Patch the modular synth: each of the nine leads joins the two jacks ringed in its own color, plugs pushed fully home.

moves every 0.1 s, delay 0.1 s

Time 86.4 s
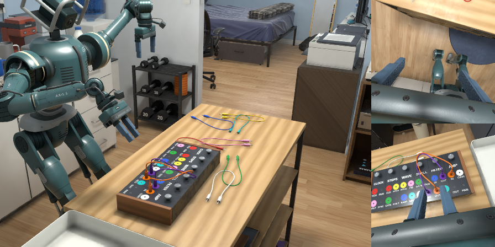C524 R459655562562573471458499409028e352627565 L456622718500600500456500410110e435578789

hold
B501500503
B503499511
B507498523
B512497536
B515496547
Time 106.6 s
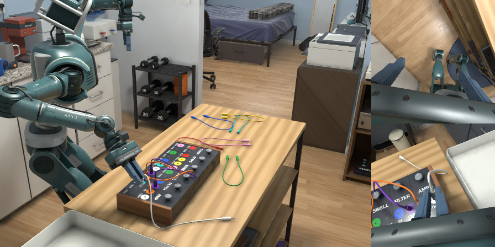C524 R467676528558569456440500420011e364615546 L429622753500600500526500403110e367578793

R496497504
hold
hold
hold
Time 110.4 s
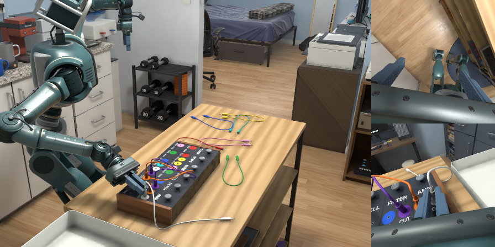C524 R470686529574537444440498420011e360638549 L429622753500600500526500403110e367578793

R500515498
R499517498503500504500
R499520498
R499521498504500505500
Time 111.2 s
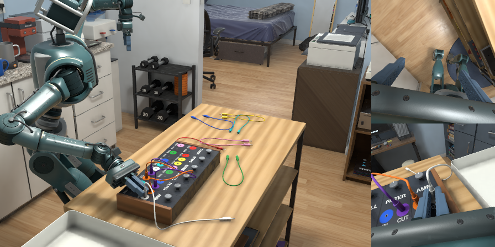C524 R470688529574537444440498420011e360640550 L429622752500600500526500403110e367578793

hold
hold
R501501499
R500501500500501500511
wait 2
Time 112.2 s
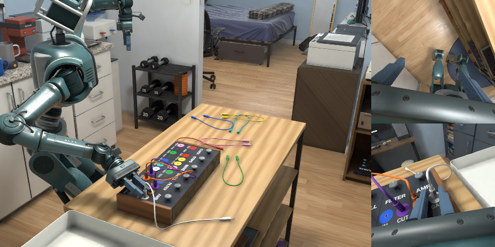C524 R470688529574537443440498420022e360640550 L429622752500600500526500403110e367578793

R483474512e488467500
R483469512e487462501
R487463506e488463503
R494459498500500500506e489468506 Le500502501
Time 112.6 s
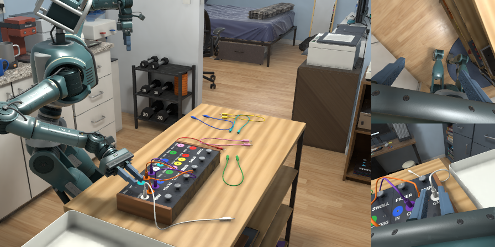C524 R463678533574537443440498420022e355628550 L429622753500600500526500403110e367577793

R501455490
R507455485
R508462484
R507472487
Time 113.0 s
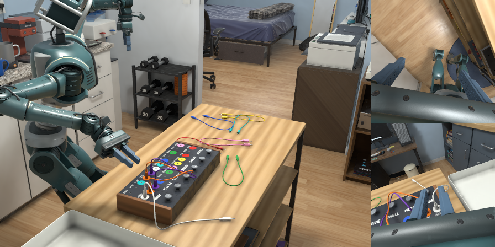C524 R463659530574537443440498420022e352615552 L429622753500600500526500403110e367578793

R504485493
R501495497
hold
hold
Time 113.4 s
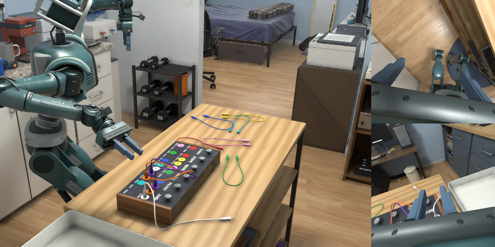C524 R465651527574537443440498420028e353610553 L429622753500600500526500403110e367578793

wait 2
B498499503
B491495511
B481489523
B471482535
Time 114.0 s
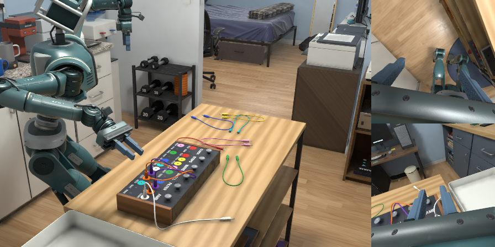C524 R466651527574537444441498420028e353610551 L428622753500600500527500404110e364578792

B462476546
B455471555
B450468562
B447465566
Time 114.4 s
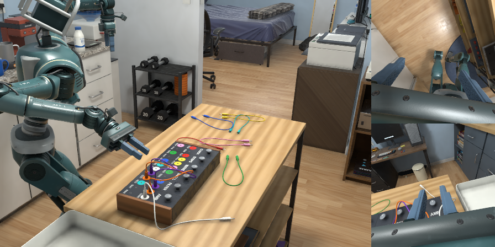C524 R472651528581537454451498413028e357610538 L404622747500600500539500408110e337578778

B444463570
B444463571
B445464570
B449466565
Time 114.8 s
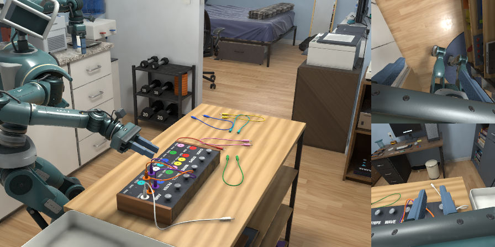C524 R480651531589537472470498405028e366610517 L370622731500600500557500418110e298578748

B453469560
B460474550
B467479540
B476485530
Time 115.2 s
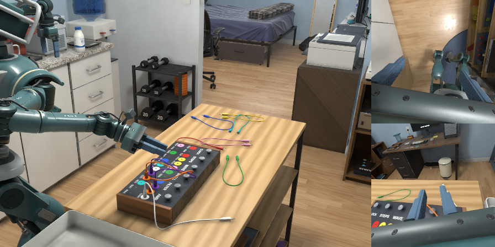C524 R487652535592537488487498401028e377610501 L344622712500600500571500429110e269578717

B485491519
hold
hold
hold
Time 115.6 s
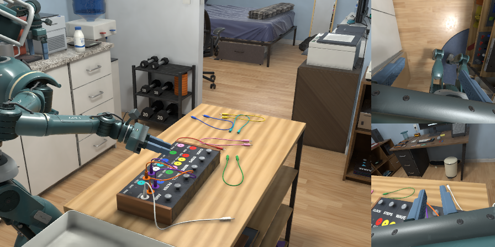C524 R490652536593537494494498400028e382610496 L335622705500600500575500434110e261578705

hold
hold
hold
hold
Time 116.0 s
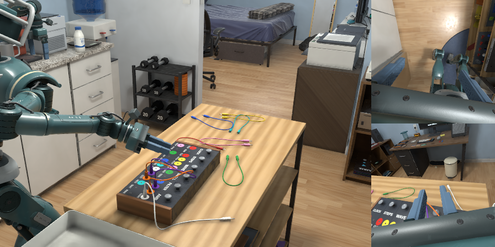C524 R490652537593537493493498400028e382610497 L336622706500600500575500433110e261578705

R503504500500493505500
R505507500500485510500
R507509499499479513500
R507509500498476514500
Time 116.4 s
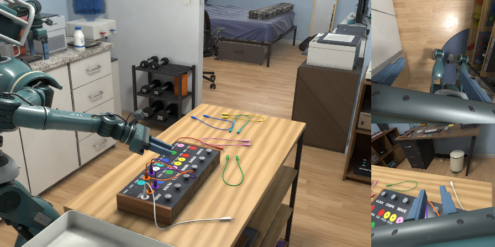C524 R491654537589545506508498400028e382604498 L336622706500600500575500433110e261578705

R507508500497477514500
R506506501497478513500
R506506500495477513500
R506507499493475513500e544475536
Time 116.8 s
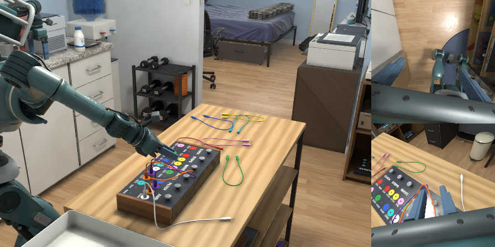C524 R494656536572563531541498409028e393579511 L336622706500600500575500434110e261578705

R505507498491473514500e543489530
R504507496490473514500e541498526
R504505495489473512500
R505504495488473511500
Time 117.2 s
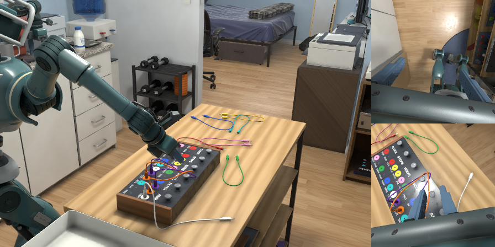C524 R496659535543580543572498431028e412572525 L336622706500600500575500434110e261578705

R506504493486473510500
R506504492485473508500
R507503492485474506500
R507502492484474504500
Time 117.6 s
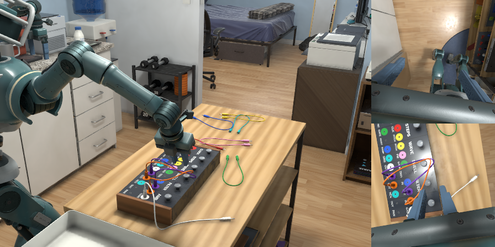C524 R499660532514592536594499465028e425577532 L336622706500600500575500434110e261578705

R508503491484473503500
R509503491483473501500
R510504490483473499500
R511505490483473498500
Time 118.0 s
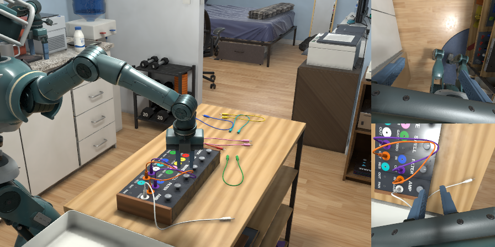C524 R503662528500599515600499505028e434582538 L336622706500600500575500434110e261578705

R512512490484474497500
R513520490484474495500
R513529490484473493500
R513534491485473491500
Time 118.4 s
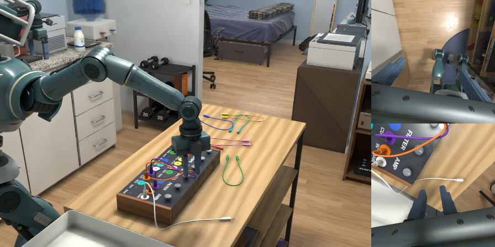C524 R508668524504600491590500543028e438584543 L336622706500600500575500434110e261578705

R514534492487474490500
R515530493487474488500
R515522493488473487500
R515514494490473486500
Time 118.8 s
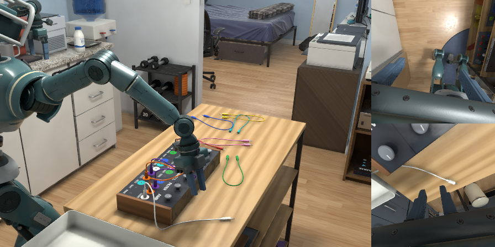C524 R514682521525594478567500575028e440586544 L336622706500600500575500434110e261578705

R516510495491474485500
R516508495492474484500
R516507496494474484500
R515506497496475484500
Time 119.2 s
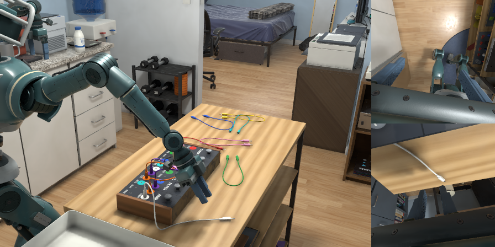C524 R521686518553583482532500595028e439587541 L336622706500600500575500434110e261578705

R513505499498479486500
R510504500499483489500
R506502501499489493500
R503501501
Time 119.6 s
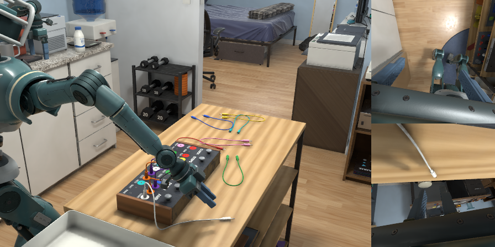C524 R525688518570572497504500600028e434596526 L336622706500600500575500433110e261578705

hold
hold
hold
hold
R500504499500497500500
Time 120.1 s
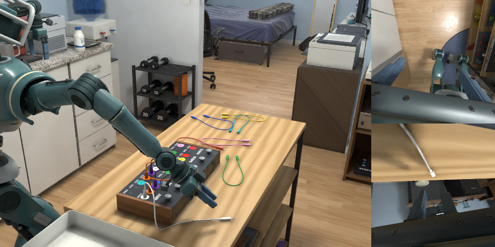C524 R526688518571571498502500600028e432598524 L336622706500600500575500434110e261578705

R501508498500495500500
R501512499501494500500
R501512498501494500500
R502512502501494499500
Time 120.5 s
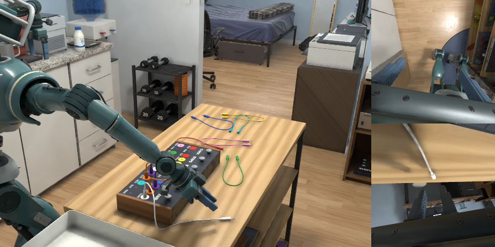C524 R526691517570571502497500600028e428605517 L336622706500600500575500433110e261578705

R502506503
hold
hold
hold
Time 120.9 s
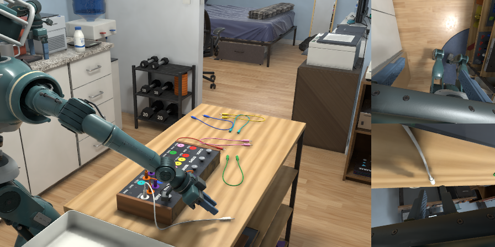C524 R526695517571570507491499600028e426612513 L336622706500600500575500434110e261578705

hold
R507505500
R514511501499501501500
R518515502499502501500
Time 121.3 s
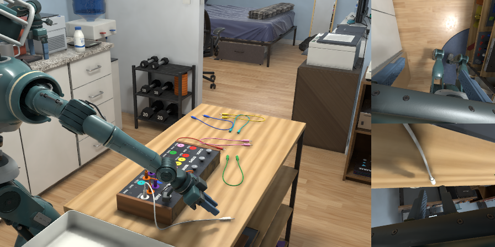C524 R528696517571570506491500600028e427614513 L336622706500600500575500434110e261578705

R516516501
R512515500
R508513500
R505511500
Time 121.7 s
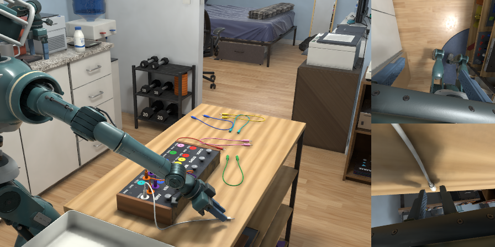C524 R534702518570571505493500600028e433621518 L336622706500600500575500433110e261578705

R503508500500501500500
R501505499
R500503499500500500472
hold
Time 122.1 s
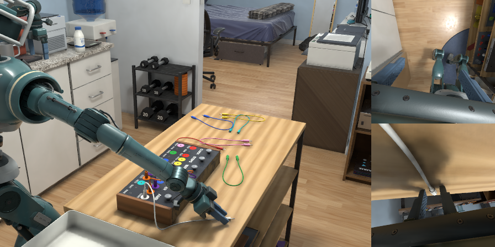C524 R535704518571571504494500600027e435623520 L335622706500600500575500434110e261578705

hold
hold
hold
hold
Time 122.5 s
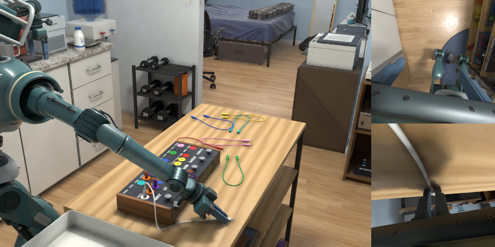C524 R535704517571571504494501600010e435623520 L335622706500600500575500434110e261578705

hold
hold
R500501503 L501498500
R500496503e501493501 L501493500e500493500
R500488502e501485501 L501486500e500485500
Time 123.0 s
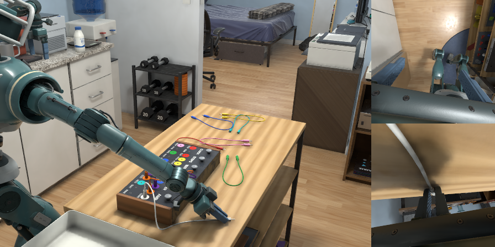C524 R535704518570571504494500600010e435623520 L336622706500600500575500434110e261578705

R499479500e500478500 L500479500e500479500
R499473501e498475498 L499475500e500477499
R500472500e498475498 L500473500e500477499
R500476500e499477499 L500476500e500478499
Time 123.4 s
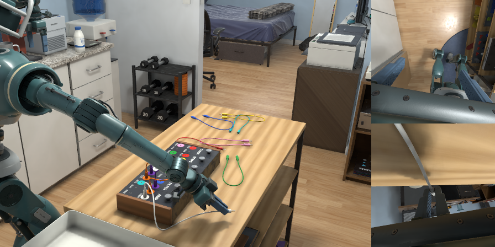C524 R535695518570571505494500600010e434615520 L336612706500600500575500434110e261570705

R500479500e500479500 L500479500e500479500
R500481500e500480500 L500481500e500480500
R500481500e500481500 L500481500e500481501
R500480501e500480500 L500481500e500480500
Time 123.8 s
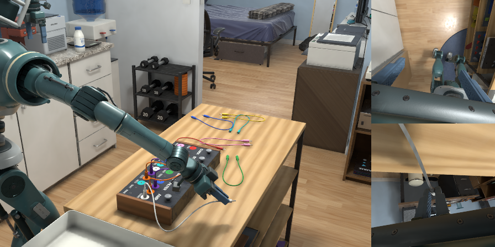C524 R535686518570571505494500600010e434606520 L336603706500600500575500434110e261561705

R500478501e500479500 L500479500e500479500
R500480500e500479500 L500479500e500479500
R500482500e501481501 L500482500e499480501
R500487500e502484503 L500488500e499483502
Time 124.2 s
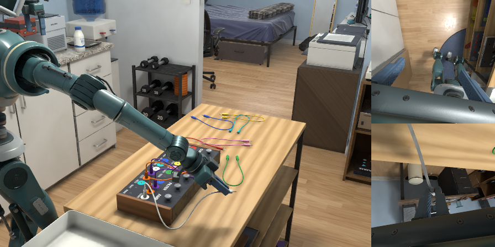C524 R535677518570571505494500600010e434597520 L336594706500600500575500434110e262552705

L500495500
hold
L500500500
hold
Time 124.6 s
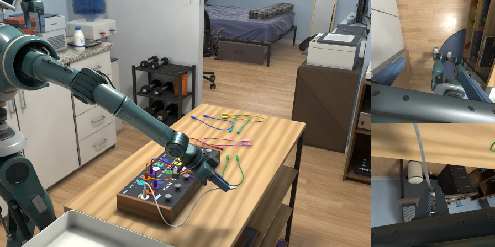C524 R535675518570571505493500600010e435593520 L336592706500600500575500434110e261548705

hold
R490493501499493504500
R478486501498484509500
R468480501497478513500
R463478502496474515500
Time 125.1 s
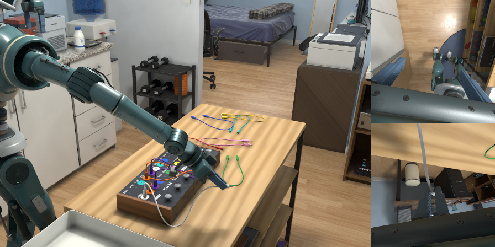C524 R531673518565575510483501599010e432591517 L336592706500600500575500433110e261548705

R461477501494472516500
R460477501492472516500
R459477499490472515500
R458476498489471515500
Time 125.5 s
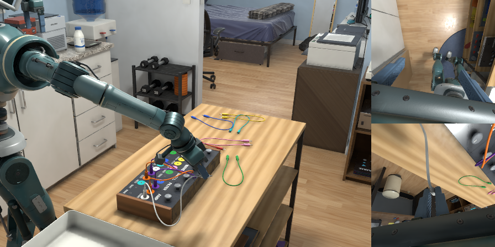C524 R515663518540589523447501585010e424585511 L336592706500600500575500434110e261548705

R459475497488471513500
R460476497486472512500
R462479498485472510500
R464482501484471509500
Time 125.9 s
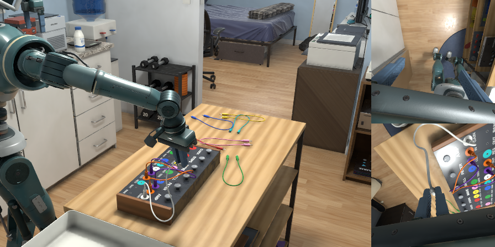C524 R498653517513598517418501557010e419577509 L336592706500600500575500434110e261548705

R471491510483472507500
R477501519483472505500
R483510526483472503500e506495505
R488514531483473501500e510500506
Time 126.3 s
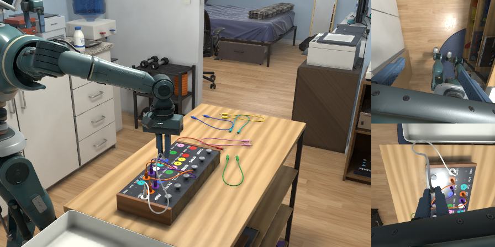C524 R485649521500600495402501518010e415570509 L336592706500600500575500434110e261548705

R490516534483473499500
R491516535483473498500
R492516535483472496500
R493516536484472494500
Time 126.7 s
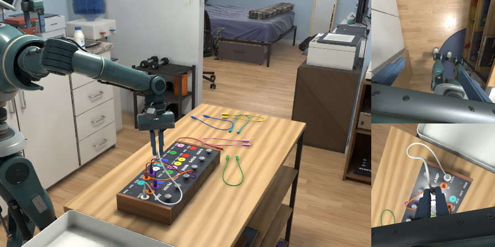C524 R480655535507595471403501477010e421570512 L336592706500600500575500434110e261548705

R494516536485472492500
R495516537485473491500
R495516536487475490500
R496517535489477490500
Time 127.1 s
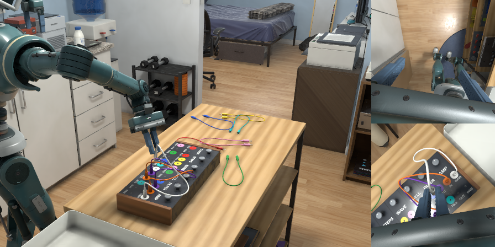C524 R478662550532585457420500440010e429577517 L336592706500600500575500434110e261548705

R496521532493483492500
R497524529496489494500
R498527525498494497500
R499527521
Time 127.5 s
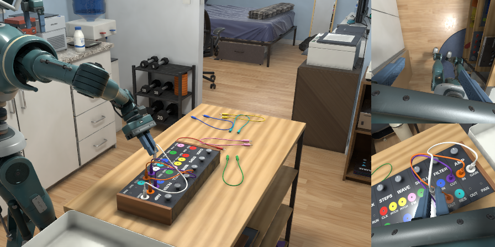C524 R476671564552575459438500421010e437592523 L336592706500600500575500434110e261548705

R498523516
R498517512500500500500
R499510507
hold
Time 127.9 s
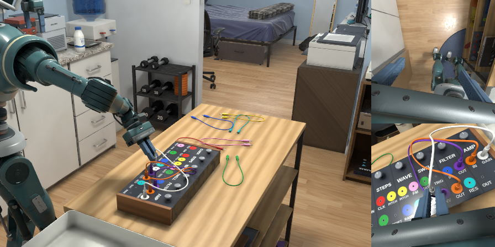C524 R475680571554573459440500420010e440604528 L336592706500600500575500433110e261548705

hold
hold
hold
R502504505500500500500
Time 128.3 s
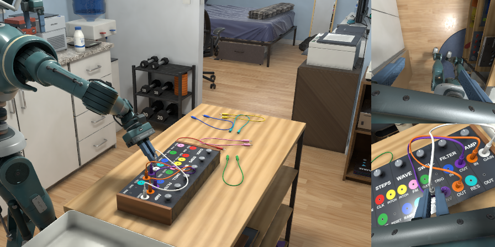C524 R475681572554573459440500420010e440605529 L336592706500600500575500434110e261548705

R503507508499500499500
R503506508
hold
hold
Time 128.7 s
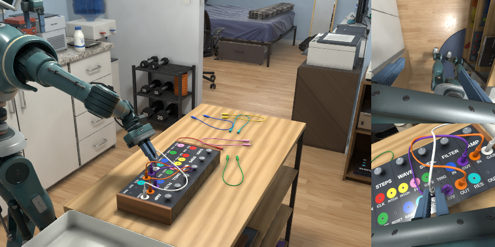C524 R476682574555572457439499421010e441609531 L336592706500600500575500434110e261548705

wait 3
R501502500
R501503500
R501504500
R500506500
